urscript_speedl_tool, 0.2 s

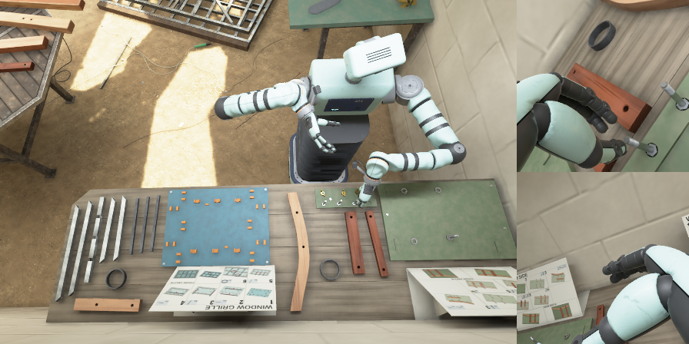R 215 865 452, 91 35 -24, -26 1 -97, 81, tips 13 -10 103, 18 89 104, 3 90 105. L 369 1196 324, 0 100 -1, 24 0 97, 17, tips 12 -25 105, 20 -54 105, 5 -54 105. Base. Camera 2136, -5 93 36, 100 5 0

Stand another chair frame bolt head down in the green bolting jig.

speedl(in_tool([0.000, 0.000, 0.000, 0.00, 0.00, 0.00]), a=5) # right
rq_move(0) # right
set_thumb([0.000, 0.000, 0.000]) # right
set_index([0.000, 0.000, 0.000]) # right
set_middle([0.000, 0.000, 0.000]) # right
speedl(in_tool([0.002, 0.011, 0.064, 0.00, 0.00, 0.00]), a=5) # left
rq_move(202) # left
set_thumb([0.000, 0.000, 0.000]) # left
set_index([0.000, 0.000, 0.000]) # left
set_middle([0.000, 0.000, 0.000]) # left
set_base([0.000, 0.000, 0.00])
